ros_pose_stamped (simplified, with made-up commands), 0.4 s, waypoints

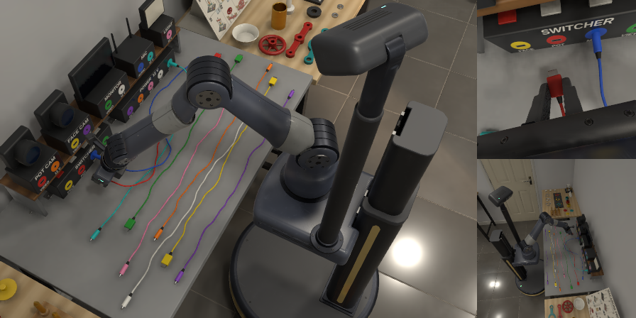R 610 272 55, 49 9 -87, 17 -99 0, 20. Base. Camera -123 783 1320, 26 -50 -83, -88 -47 0
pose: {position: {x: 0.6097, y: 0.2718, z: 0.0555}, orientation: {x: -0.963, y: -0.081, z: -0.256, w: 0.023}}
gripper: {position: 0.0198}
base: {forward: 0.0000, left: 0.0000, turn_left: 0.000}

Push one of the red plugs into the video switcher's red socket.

pose: {position: {x: 0.6487, y: 0.2688, z: 0.0400}, orientation: {x: -0.967, y: -0.003, z: -0.255, w: 0.001}}
gripper: {position: 0.0005}
